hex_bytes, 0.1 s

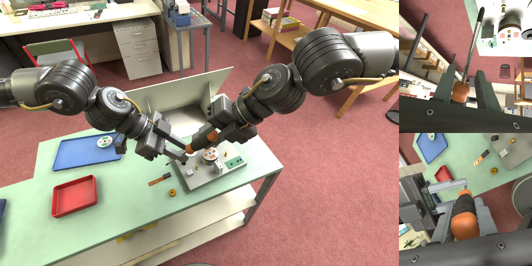R 8 372 298, -67 74 2, 74 67 -3, 29. L -43 423 300, 71 71 -2, 3 0 100, 30. Base. Camera 651, 0 76 66, 100 0 0

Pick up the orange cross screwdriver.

800800800800800800FFF8058007CF80080E814BA5800800800
